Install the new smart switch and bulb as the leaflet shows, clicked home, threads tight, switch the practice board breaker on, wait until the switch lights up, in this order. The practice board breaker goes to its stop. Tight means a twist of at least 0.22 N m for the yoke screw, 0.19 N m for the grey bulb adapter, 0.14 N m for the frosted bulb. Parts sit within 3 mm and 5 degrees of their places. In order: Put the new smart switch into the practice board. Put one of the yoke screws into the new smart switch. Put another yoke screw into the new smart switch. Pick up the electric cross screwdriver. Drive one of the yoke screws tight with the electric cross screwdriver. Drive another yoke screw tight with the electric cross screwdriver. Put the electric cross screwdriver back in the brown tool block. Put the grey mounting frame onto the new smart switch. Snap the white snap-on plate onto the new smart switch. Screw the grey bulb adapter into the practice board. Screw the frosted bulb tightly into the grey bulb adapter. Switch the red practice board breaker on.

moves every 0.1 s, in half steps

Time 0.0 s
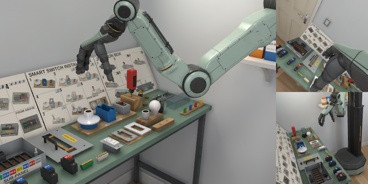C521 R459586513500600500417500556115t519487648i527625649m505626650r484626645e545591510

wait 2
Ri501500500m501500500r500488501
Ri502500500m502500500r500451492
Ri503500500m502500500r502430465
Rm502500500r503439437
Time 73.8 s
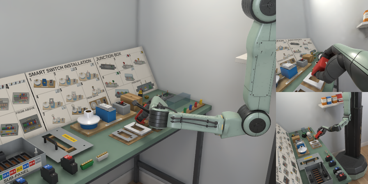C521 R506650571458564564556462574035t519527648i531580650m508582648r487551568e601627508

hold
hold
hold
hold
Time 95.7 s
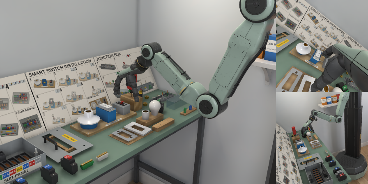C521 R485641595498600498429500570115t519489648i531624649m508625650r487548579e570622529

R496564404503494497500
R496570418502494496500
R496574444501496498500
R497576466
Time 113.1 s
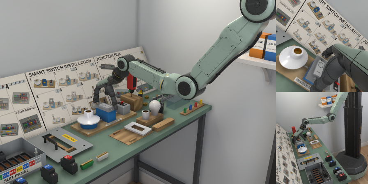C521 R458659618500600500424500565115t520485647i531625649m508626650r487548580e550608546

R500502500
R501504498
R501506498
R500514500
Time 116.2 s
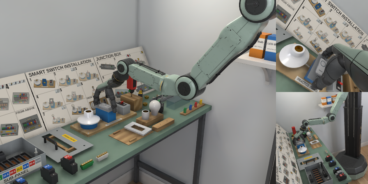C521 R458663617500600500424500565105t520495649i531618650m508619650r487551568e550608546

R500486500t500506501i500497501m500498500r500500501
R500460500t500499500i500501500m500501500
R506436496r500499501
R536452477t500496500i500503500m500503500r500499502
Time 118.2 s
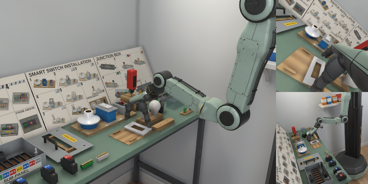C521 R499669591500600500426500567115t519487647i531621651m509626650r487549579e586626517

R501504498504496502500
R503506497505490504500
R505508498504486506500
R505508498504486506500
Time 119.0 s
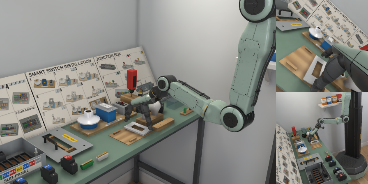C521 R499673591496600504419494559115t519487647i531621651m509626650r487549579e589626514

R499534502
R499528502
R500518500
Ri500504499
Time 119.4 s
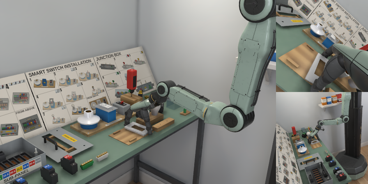C521 R499678591495600504419494559115t519486647i531622650m509626650r487549579e589626514

Ri500504498
Ri500504499
Ri500501499
Ri500500501
Rt500503501i500492501m500497500
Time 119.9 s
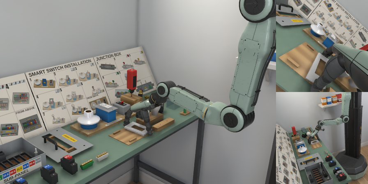C521 R499679591496600503419494559115t519487647i531625649m509625650r487549579e589626514

Rt500507501i500491501m500493500
Rt500510501i500494501m500490500
Rt500503501i500495501m500499500
Rt500506502i500493502m500499501r500500499
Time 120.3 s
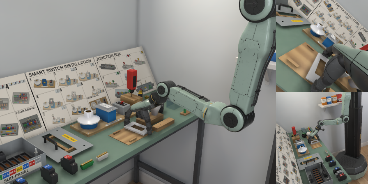C521 R499678591495600504420494559115t519488648i531622649m508622650r487549579e589626514

Rt500507503m500498501r500500497
Rt500510502i500490501m500494500
Rt500510503r500500497
hold
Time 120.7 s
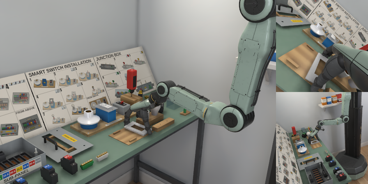C521 R499678591495600504420494559113t519488647i531620649m509621650r487549576e589626514

Rt500513504i500491502m500494501
Rt500514503i500490502r500500499
R501502498t500515503m499493500r500501499
hold
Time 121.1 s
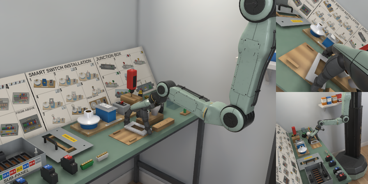C521 R499678591496600504420494559113t519488647i531620649m508621650r487549575e589626514

R501496498t501517505i499488502m500492500r500501498
R501486498
R501470498t501519505i499488502m500491501
R500448500
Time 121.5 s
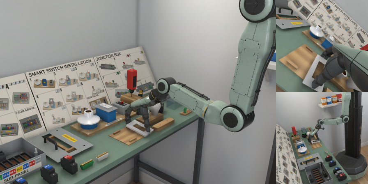C521 R499673591496600503419495559090t520503651i530610651m508613650r487550573e589626514

R496430505t500513501i500492501m500494500r500500499
R487416510t500508499i500495500m500495499
R467422521498502499500t499484497i501506499m500502500r500498507
R467456521t499485497m500504500
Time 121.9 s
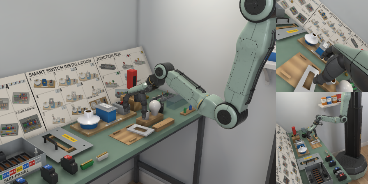C521 R495657594495600504420494560087t519503651i530609651m508611650r487548576e584626519

R483488510t500490497r500499506
hold
hold
R506504496500520500500i500498500m500498500
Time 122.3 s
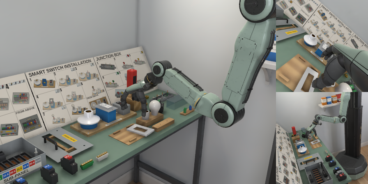C521 R494657594496600503421495561095t520499648i531613650m508613650r487548580e582625521

R509510495497540501500t500503500i500495500m500495500
R508512492497550501500t500507500
R510512491498552499500i500495500m500495500
R510512491498552499500t500506501i500498500m500498500
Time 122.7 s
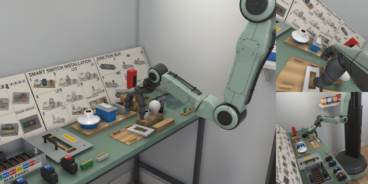C521 R496659593496600502450496586083t520506648i531607650m508608650r487548580e584626517

R509512493499554502500t500514500i499492500m500493499r500501497
R509512493499554502500t500502500i500499500m500499500r500501500
R510512491498552499500t499498500r500500501
R510512491498550499500
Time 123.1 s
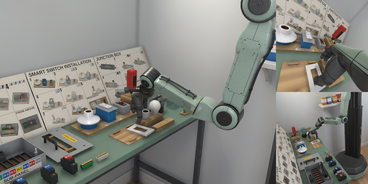C521 R498662591496600502488497599077t519509649i531605650m508606650r487549580e581626517

R510514491498548499500t500496500i500501500
R510516491498544499500
R510516491497540501500
R510518491499538502500
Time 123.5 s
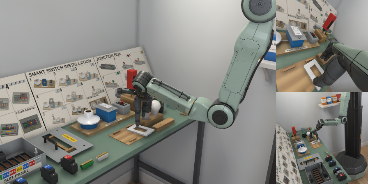C521 R501666589496600503521498598080t519507649i531606650m508606650r487549580e577625518

R512518492500538500500
R510516491498538499500
R510516491497538501500
R510516491499536502500
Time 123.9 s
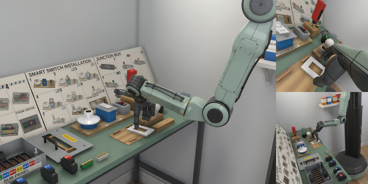C521 R503669587495600503549499587080t519507649i531606650m508606650r487548580e572624519

R509514493500532500500
R506508496500518500500
hold
hold
hold
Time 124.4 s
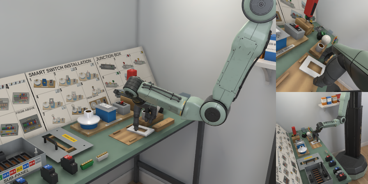C521 R504671587496600504558499581080t519507649i531606650m508606650r487549580e570623520

R501508498498500499500
R501516498
R501522498
R499528497
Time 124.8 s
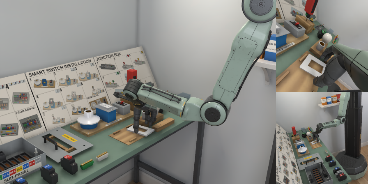C521 R505675586496600503558500581080t519507649i531606650m508606650r487548580e570623520

R497526497
R497520497
R499510497
R501504498
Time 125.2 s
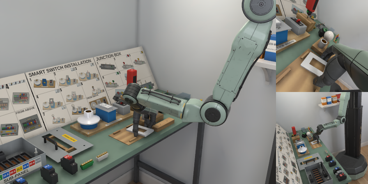C521 R504678586496600504558499581080t519507649i531605650m508606650r487549580e570623520

Rm500499500
hold
Rt500501500i500499500m500498500
Rt500505500i500495500m500495500
Rt500508500i500491500m499492500
Rt500511500i500489500m499500500
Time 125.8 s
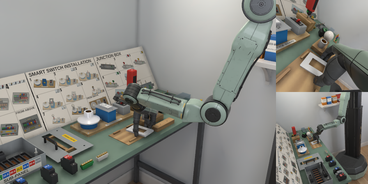C521 R504678586496600504558499581073t520510649i531601650m509604650r487548580e570623520

Rt500503500i500499500m499498500r500500499
Rt501505500i500499500m500497499r500500498
Rt501508500i499497500m500493500r500500496
Rt501508500i499495500
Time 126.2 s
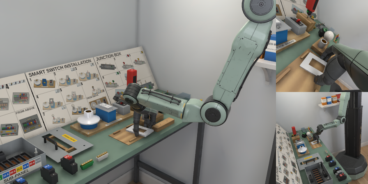C521 R504678586496600504558499581071t519513649i531601650m509604650r487549578e570623520

Rt501509500i499493500m499493500r500500497
R498502499t501510499i499492499m499493499r500501497
Rt501511499i500491499m499492499
Rt501512499i500490500m500491499r500501498
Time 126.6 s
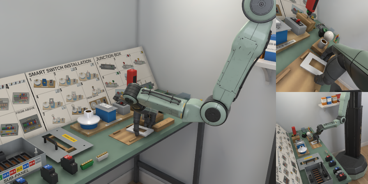C521 R504678586496600504558499581069t519513649i530601650m508601650r487549574e570623520

R499494497t501514499i500490500
R499488497t501516499i499489500m500492499r500500498
R498484499t501518498
R498484499
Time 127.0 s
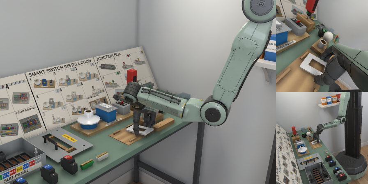C521 R504676585496600503558500581068t519513649i531599650m508600650r487550572e570623520

R498490499t501520498i499489499m500491499r500501499
hold
Rt501521498i499489499m500490499r500501499
Rt499493501i501502501m500499501r500499507
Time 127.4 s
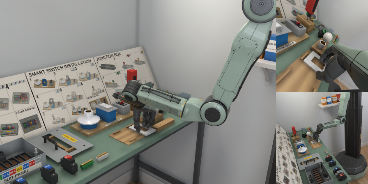C521 R504675585496600503558500581040t520531647i530589649m508592649r487551571e570623520

Ri501504501r500499507
Rr500499507
Rt500497500i500500499m500499500r500499504
R494500498500504500500t500497500i500502500m500502500r500499502
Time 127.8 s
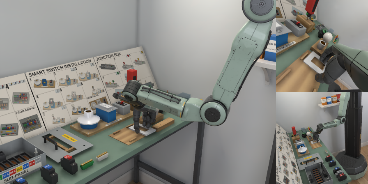C521 R504675585496600503558500581054t519520649i531592650m509593650r487549578e570623520

R489500495501506498500t501494500i500506500m500506500
R485500495499506497500t500491500i500510500m500509500
R483500495499508497500t500489500i500511500m500511500
R482500492499508497500t500492500
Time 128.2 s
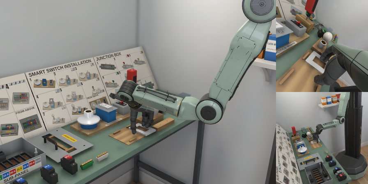C521 R501675584498600503563499578071t519512649i531601650m509601650r487548580e565622521

R483500493499506497500
R483498495498506499500
R483500493498508499500
R489500495
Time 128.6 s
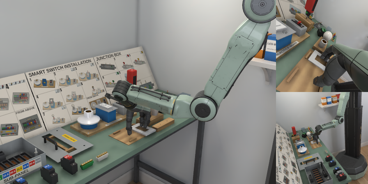C521 R497675583499600503567499574079t519507649i531605650m509605650r487548580e560620523

R496500498
R500500500500500500500
hold
hold
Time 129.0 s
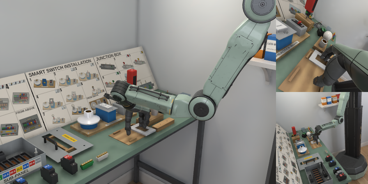C521 R497675582499600503567499574079t519507649i531605650m509605650r487548580e559619523

R497510497
R492522492
R488518486
R484506482
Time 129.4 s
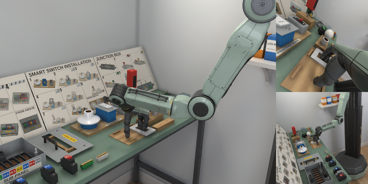C521 R495678581499600503567499574079t519507649i531605650m509605650r487548580e558619522

R483500479
R483500479
R487500486
hold
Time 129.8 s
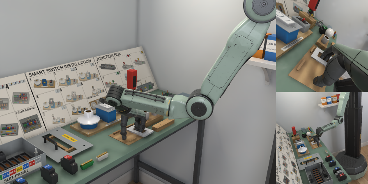C521 R491678577499600503567498574079t519507649i531605650m509606650r487548580e556618522

hold
hold
hold
R505486504
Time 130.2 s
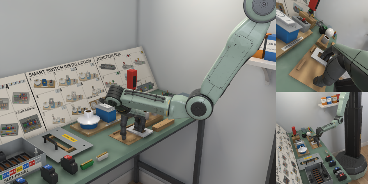C521 R491678577499600503567499574079t519507649i531605650m509606650r487548580e556618522

R512474507
R536478513
R559488515
R566494513
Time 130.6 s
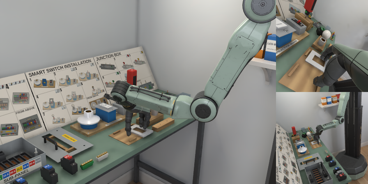C521 R499674579499600503567499574079t519507649i531605650m509606650r487548580e562621521

R560496513
R534498508
R510500502
hold
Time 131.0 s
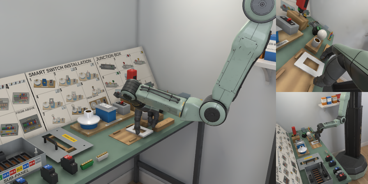C521 R507673581499600503567499574079t519507649i531605650m509606650r487548580e569623520

hold
R504510500t500502500i500499500m500498500
R509520500t500504500
R506524501500498500500t500508500i500497500m500496499r500500498
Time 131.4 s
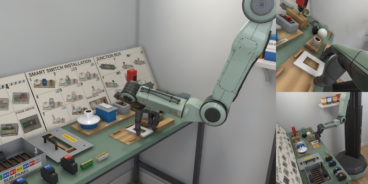C521 R508676581499600503567499574077t519509649i531605650m509604650r487548580e570623519

R502522501t500501500i499500500m500499500r499500500
R500514500t500498500i500499500r500500501
Rr500500501
Rt500498500m499503501
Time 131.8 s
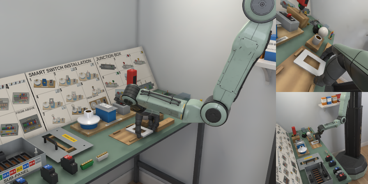C521 R508678581500600503567498575074t519510649i531603650m509601650r486548580e570623519

hold
Rt500502500i500499500m500499500
Rt500505500i500496500m500495500
Ri500495500
Rt501500500m500500501
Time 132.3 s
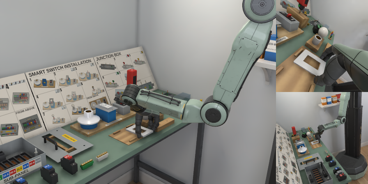C521 R508678581500600504567497575071t519511649i531601650m508600650r486548580e570623519

Rt500502500i500499500m500499500
Rt500509500i500497500m500497500r500500498
Rt500515499i499495500m500494499r500500496
Rt501517499i499493500m500492499
Ri499492500m500491499r500500496
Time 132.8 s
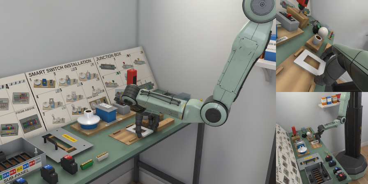C521 R508678581500600504567497575068t519513649i531600650m508600650r487549576e570623519

Ri500491499r500500497
Rr500500497
Rt501516499r500501497
hold
